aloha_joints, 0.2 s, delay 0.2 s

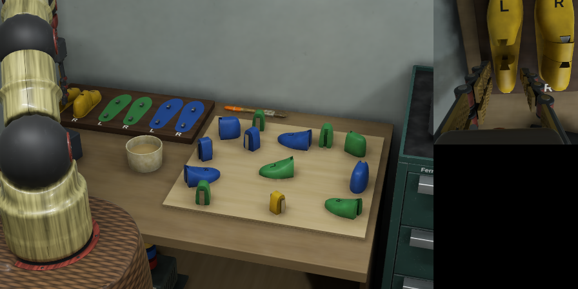R joints -27 58 16 47 0 59 28, 747 369 847, 1 1 -100, -2 -100 -1, 43. Torso joints 225. Base. Camera -885 -600 1822, 81 24 -53, 27 -96 -2
[-0.472, 1.005, 0.273, 0.814, 0.007, 1.030, 0.488, 0.32, 0.225, 0.000, 0.000, 0.000]

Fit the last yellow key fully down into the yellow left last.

[-0.433, 0.818, 0.328, 0.971, 0.008, 1.003, 0.430, 0.32, 0.225, 0.000, 0.000, 0.000]
